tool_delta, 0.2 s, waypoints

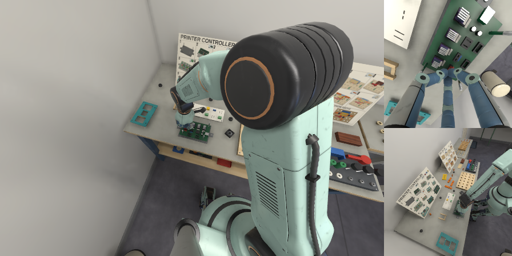R -34 613 327, 0 100 0, -27 0 -96, 0, tips 0 -8 147, 6 4 147, -6 4 147. Base. Camera 669, 0 89 45, 100 0 0

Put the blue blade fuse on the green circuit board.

R507492479500500518500t500501498i498498498m502499498 B500500500
